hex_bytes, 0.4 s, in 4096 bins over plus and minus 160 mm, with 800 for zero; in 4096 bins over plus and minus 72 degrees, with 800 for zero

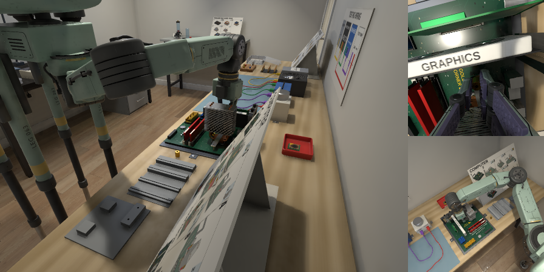R 74 350 688, -2 100 -5, 82 -1 -57, 11. Base. Camera 410, 0 51 86, 100 -1 0

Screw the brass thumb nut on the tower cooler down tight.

7FE8007F78037FB92FC98800800800
